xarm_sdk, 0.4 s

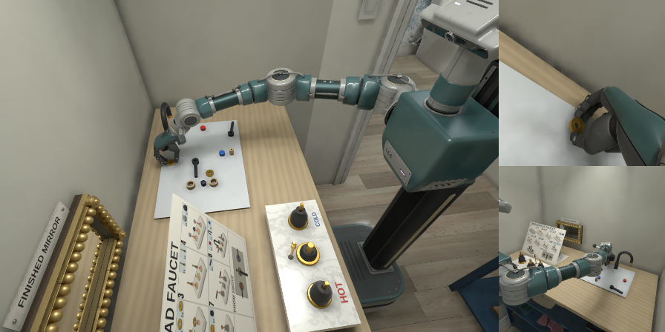R 796 -245 26, 1 1 -100, 100 -4 1, 22, tips 15 27 125, 24 64 125, 6 63 126, -9 41 60, -21 40 54. Base. Camera 566 456 717, -7 -67 -74, -99 12 -2
arm.set_servo_cartesian([796.4, -245.1, 26.4, 179.7, -0.5, 87.7])
arm.set_gripper_position(197)
arm.move_thumb(15.2, 26.6, 124.7)
arm.move_index(24.1, 64.3, 125.1)
arm.move_middle(6.5, 63.5, 125.7)
arm.move_ring(-9.4, 40.9, 59.7)
arm.move_little(-21.2, 40.3, 54.1)
base.move(0.0, 0.0, 0.0)

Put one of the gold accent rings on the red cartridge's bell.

arm.set_servo_cartesian([750.2, -184.4, 64.0, 179.5, -0.2, 92.0])
arm.set_gripper_position(64)
arm.move_thumb(15.8, 34.0, 123.3)
arm.move_index(23.7, 62.1, 124.5)
arm.move_middle(6.0, 59.0, 123.6)
arm.move_ring(-9.5, 41.1, 59.5)
arm.move_little(-20.9, 40.4, 53.8)
base.move(0.0, 0.1, 0.0)
